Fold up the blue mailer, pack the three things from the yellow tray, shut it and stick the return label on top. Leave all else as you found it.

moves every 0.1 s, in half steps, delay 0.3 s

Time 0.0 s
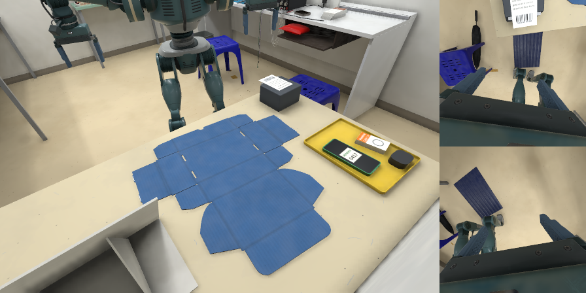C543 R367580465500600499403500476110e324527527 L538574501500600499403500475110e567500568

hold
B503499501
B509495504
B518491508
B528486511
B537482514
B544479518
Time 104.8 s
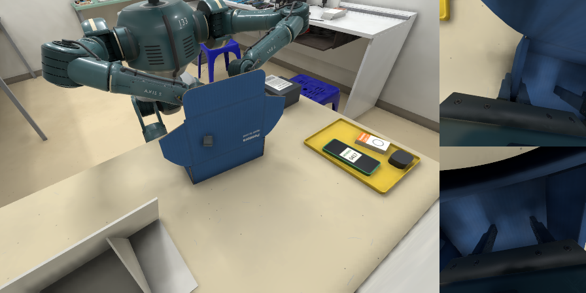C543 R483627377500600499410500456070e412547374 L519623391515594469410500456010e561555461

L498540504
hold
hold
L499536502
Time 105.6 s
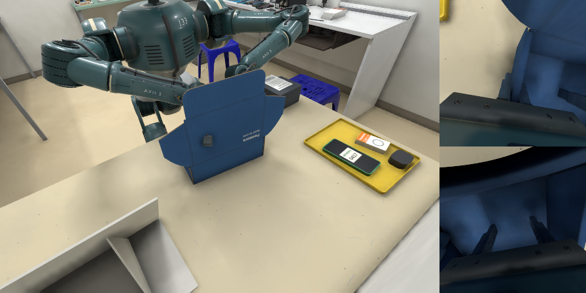C543 R483627377500600499410500456070e412547374 L519626391518591462410500456010e561557462

L499550502502502492500
L499552502
L499552502501500494500e491514484
L499552502501500494505
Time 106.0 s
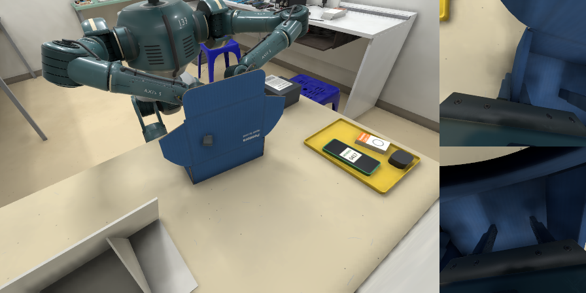C543 R483627377501600499410500456070e412547374 L519627391519591463410501456010e561557461

hold
hold
hold
L498548499500500496505
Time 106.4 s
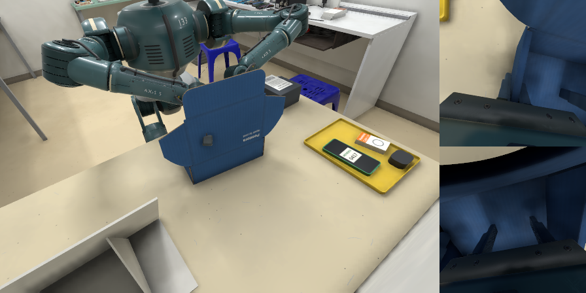C543 R483627377501600498410500456070e412547374 L519627391520591464410502457012e560556461

L498528499500500500500
L497502501500500504500
L497464501509500509500
L499424502518498512500
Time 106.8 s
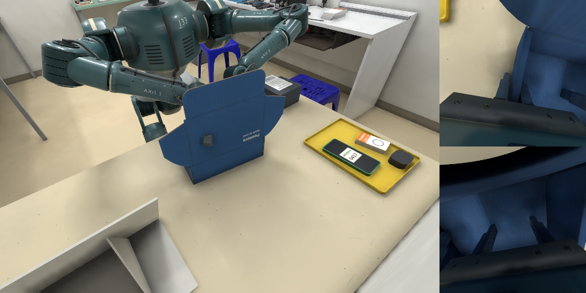C543 R483627377501600498410500456070e412547374 L519627391521591464410504457017e560556460

L497408505526498514500
L494416506528500515500e490458497
L495448504519502510500
hold
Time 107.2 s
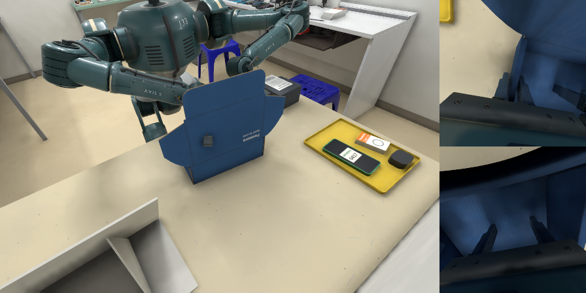C543 R483627377500600499410500456070e412547374 L519618392514595472410500456018e561553462

hold
hold
hold
hold
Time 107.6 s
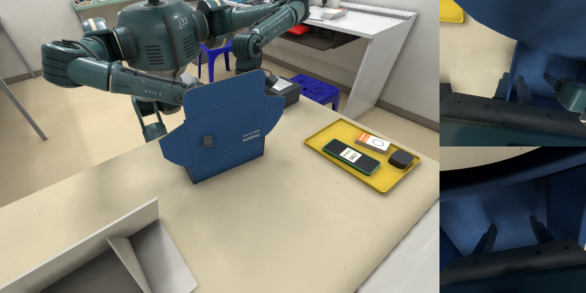C543 R483627377500600499410500456070e412547374 L518606394506599486410500457018e559547461

hold
L499504497
hold
L501504498
hold
R495518497 L503500499
R495498497 L504480505500498500500
R495468497 L512462516502496501540
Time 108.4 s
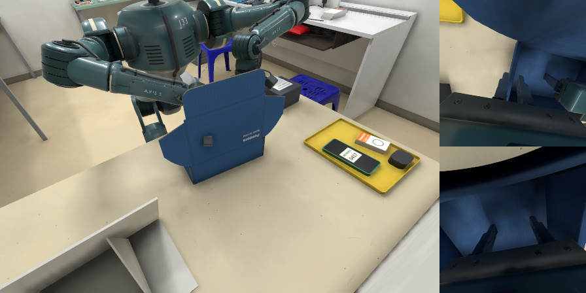C543 R483627377500600499410500456070e412547374 L518607393507599486410500457018e559547461

R499424497e483460507 L537460545504490502540
R500394500e480444512 L562468574504482502540
R488392496e471448512 L579480581505478503540
R470402488 L588492572507478504540
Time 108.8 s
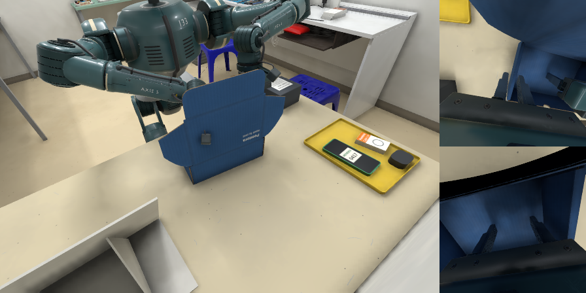C543 R482622376500600500410500457071e411545374 L520601396506599487411500455024e560545463

R435434477500498500500 L600504551507480504534
R406466468 L606514534505480503500e516514563
R395480464500498500500 L610520527505480503500
R393482463500496500500e398500509 L611520521505480503500
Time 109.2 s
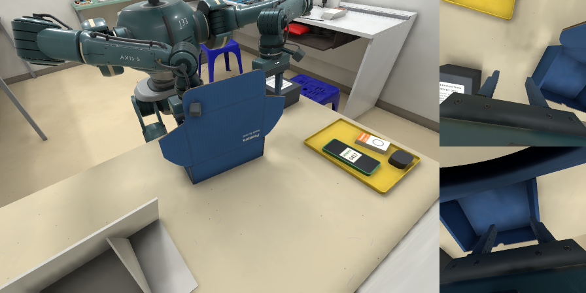C543 R477600375501600500410501456071e404534376 L538597412505599491419499441060e568546482

R393482463e401504515 L610530507505478503500
R397484463e408512519 L605538491505478503500
R417488469501498503500e427514518 L599546472504480505500
R441490479e451510515 L590548460503482504500
